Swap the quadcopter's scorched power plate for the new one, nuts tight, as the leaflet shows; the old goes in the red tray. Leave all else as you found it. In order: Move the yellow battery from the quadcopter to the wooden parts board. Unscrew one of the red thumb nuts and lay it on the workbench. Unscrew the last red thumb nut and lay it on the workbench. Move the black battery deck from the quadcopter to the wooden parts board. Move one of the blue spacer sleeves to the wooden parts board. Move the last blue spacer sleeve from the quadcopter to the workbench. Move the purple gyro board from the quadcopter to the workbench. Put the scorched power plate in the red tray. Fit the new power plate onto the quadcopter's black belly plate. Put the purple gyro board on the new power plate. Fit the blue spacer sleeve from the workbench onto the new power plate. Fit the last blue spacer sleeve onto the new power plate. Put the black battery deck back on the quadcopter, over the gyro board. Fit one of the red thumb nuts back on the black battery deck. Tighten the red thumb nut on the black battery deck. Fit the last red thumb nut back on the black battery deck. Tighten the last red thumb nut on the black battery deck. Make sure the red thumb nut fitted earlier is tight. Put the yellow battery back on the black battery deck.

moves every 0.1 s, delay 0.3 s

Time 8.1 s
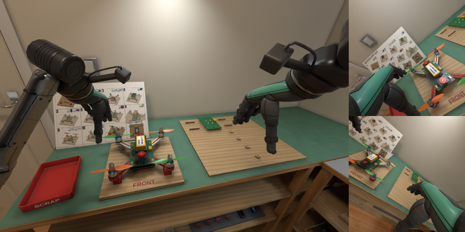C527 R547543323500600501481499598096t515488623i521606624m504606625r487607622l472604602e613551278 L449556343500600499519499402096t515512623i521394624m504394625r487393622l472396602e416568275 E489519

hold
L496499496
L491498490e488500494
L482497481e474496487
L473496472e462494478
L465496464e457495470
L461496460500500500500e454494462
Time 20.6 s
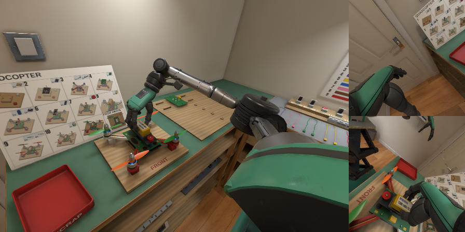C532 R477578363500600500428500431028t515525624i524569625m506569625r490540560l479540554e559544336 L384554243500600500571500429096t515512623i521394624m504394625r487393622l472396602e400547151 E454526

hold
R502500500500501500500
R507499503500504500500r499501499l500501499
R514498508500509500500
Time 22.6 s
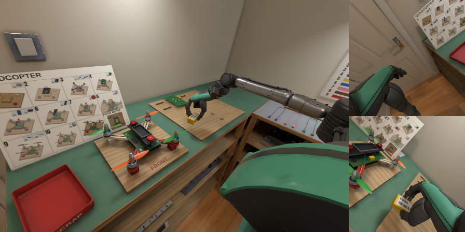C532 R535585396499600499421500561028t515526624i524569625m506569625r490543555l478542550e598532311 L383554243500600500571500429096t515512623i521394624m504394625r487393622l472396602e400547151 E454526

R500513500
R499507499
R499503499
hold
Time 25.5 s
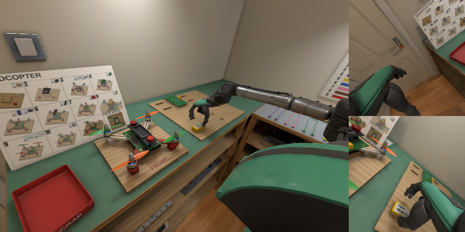C532 R537590398498600500433499575056t515511624i524582625m506582625r490540566l479540559e598531310 L383554243500600500571500429096t515512623i521394624m504394625r487393622l472396602e400547151 E454526

R448485481500499500500
R447489481
R447492481
R447493481500499500500
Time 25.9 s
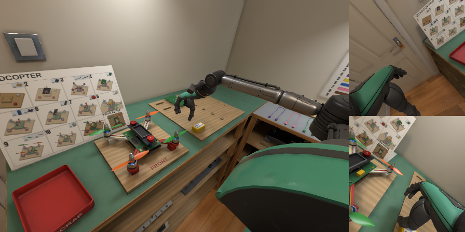C532 R517580391499600500433500574056t515511624i524582625m506582625r490540566l479539560e595532315 L383554243500600500571500429096t515512623i521394624m504394625r487393622l472396602e400547151 E454526

R446495481
R446496481500499500500
R449497482e464511520
R455498484e466507516
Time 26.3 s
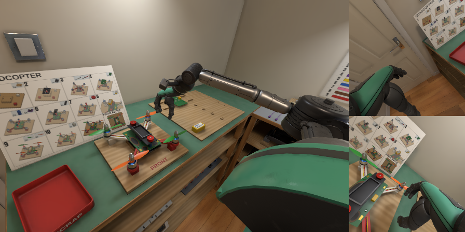C532 R494576383500600500432500573056t515511624i524582625m506582625r490540566l479539560e585538324 L383554243500600500571500429096t515512623i521394624m504394625r487393622l472396602e400547151 E454526

R468499488
R481500493
R491501496
R495500498500499500500
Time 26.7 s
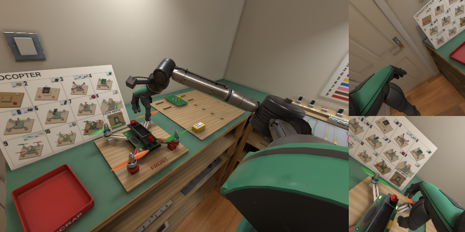C532 R473574376500600500431500573056t515511624i524582625m506582625r490540566l479539560e570543333 L384554243500600500571500429096t515512623i521394624m504394625r487393622l472396602e400547151 E454526

R497500499
hold
hold
hold
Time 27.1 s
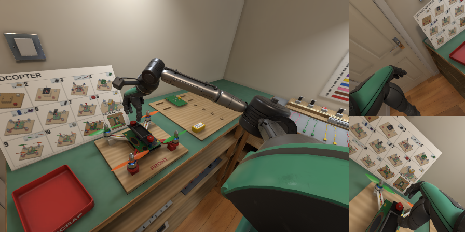C532 R467575374500600500431500572056t515511624i524582625m506582625r490540566l479539560e565544335 L383554243500600500571500429096t515512623i521394624m504394625r487393622l472396602e400547151 E454526

hold
R500500500500506500500t500506500i500494500m500495500
R500500500500513500500t500512500i500489500m500489500
R500501499500523500500t500506500i500497500m500498500l500500499
R500502499500532500500t501519497i499492499m500492498r500500498l500500498
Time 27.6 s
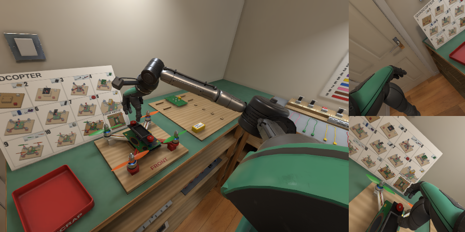C532 R467575374500600500431500573056t515511624i524582625m506582625r490540566l479539560e565544335 L383554243500600500571500429096t515512623i521394624m504394625r487393622l472396602e400547151 E454526

R499503499500540499500t500501500i500496500m500497500r500500501l500501500
R499503500500544499500t500501501i500496500r500500501l500500501e466504507
R499503500500546499500t500503500i500497500m500498500r500500501l500500501
R500503500500546499500t502521495i499490498m500490497r500500497l500500498
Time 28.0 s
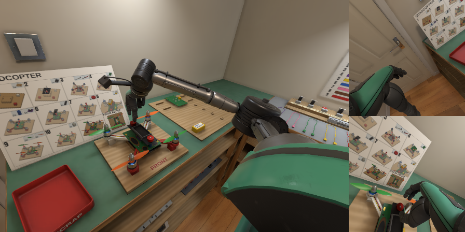C532 R467576374499600500463500593032t516526623i523572625m506573624r490540565l479539559e561545336 L383554243500600500571500429096t515512623i521394624m504394625r487393622l472396602e400547151 E454526

R500503499500543499500t500503500i500498500m500498500r500500499l501500500e460500502
R499503499500539499500t499492501i500503500m500502501r500500501e466481502
R499503498500539498500t499487503l500500501e469459501
R500502499500542498500r500500501e466451498
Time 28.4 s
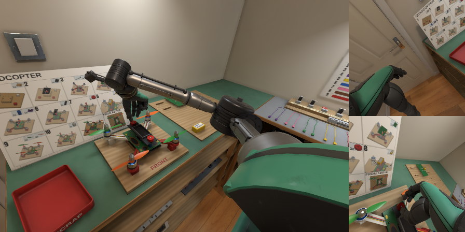C532 R467577374499600499528501596014t516536622i523564624m506566623r490540565l479539558e545548338 L383554243500600500571500429096t515512623i521394624m504394625r487393622l472396602e400547151 E454526

R501502501500540499500e468459494
R501504501500534500500t500499500e473475493
R501505500500523500500e481485494
R501508500500511499500e490494496
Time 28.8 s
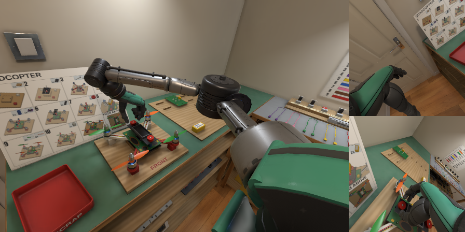C532 R467578373500600500577500564031t515524624i523570625m506570625r490540566l479539559e532534338 L384553243500600500571500429096t515512623i521394624m504394625r487393622l472396602e400547151 E454526

R501506500e495498499
R500505499e499497499
R500503500500500500500e500496499
Re500496499
